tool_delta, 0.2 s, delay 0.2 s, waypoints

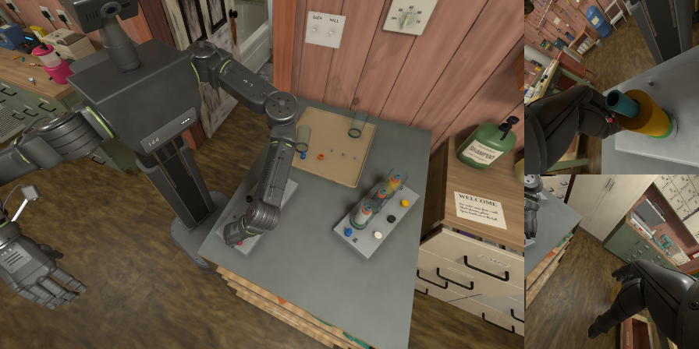R -404 477 112, 0 100 0, 75 0 -67, 81, tips 13 -10 103, 18 89 104, 3 90 105, -11 90 102, -24 88 86. L -105 729 268, 6 100 -5, 100 -6 -3, 4, tips 13 -30 105, 20 -45 104, 5 -48 105, -8 -36 47, -18 -35 43. Base. Camera 1651, -3 81 58, 100 4 0

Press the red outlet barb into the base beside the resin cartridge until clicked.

R500502500500500500500t500500500 L499501485499500500507t500504500i500497500m500496500r500500500l500500500 B500500500
